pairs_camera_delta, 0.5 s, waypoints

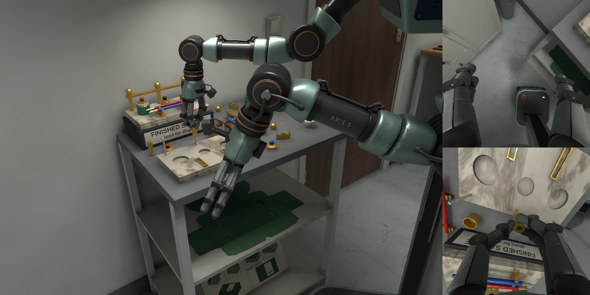R -83 -78 1094, 0 88 47, -57 38 -73, 1, tips 0 -9 145, 12 8 146, -12 10 146. L -1 80 696, -35 78 52, 23 -47 85, 126, tips 0 75 145, 12 -74 147, -12 -74 147. Base. Camera 534, -6 -88 -46

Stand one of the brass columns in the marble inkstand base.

R: position x=+2 y=+28 z=+14 rotation rx=-0.1 ry=+0.0 rz=+0.1 grip=-1 thumb thumb_x=+0 thumb_y=+8 thumb_z=-3 index index_x=+0 index_y=-3 index_z=-1 middle middle_x=+0 middle_y=-10 middle_z=-4 | L: position x=-1 y=+0 z=+0 rotation rx=-0.1 ry=+0.0 rz=+0.0 | base forward=+0 left=+0 turn_left=+0.0
